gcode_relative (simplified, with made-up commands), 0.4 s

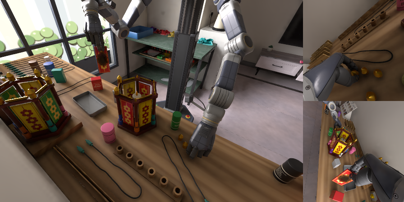R 528 -245 1053, 0 0 -100, 70 71 0, 0, tips 15 39 123, 23 50 125, 6 51 125, -10 43 56, -22 42 51. L 677 311 798, 0 0 -100, -100 9 0, 13, tips 15 -31 125, 24 -58 126, 7 -60 126, -10 -40 66, -21 -40 59. Base. Camera 1035 294 1307, -69 -34 -64, -47 88 4

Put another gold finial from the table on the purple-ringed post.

T2 G91 G1 X0.0 Y-0.8 Z6.6 A0.0 B0.0 C0.0 S0.0
T2 M100 (thumb) 1.4 -11.4 -4.0
T2 M100 (index) -0.8 5.9 -2.1
T2 M100 (middle) -0.9 2.8 -1.9
T2 M100 (ring) 0.1 0.0 -2.7
T2 M100 (little) -0.3 0.0 -3.2
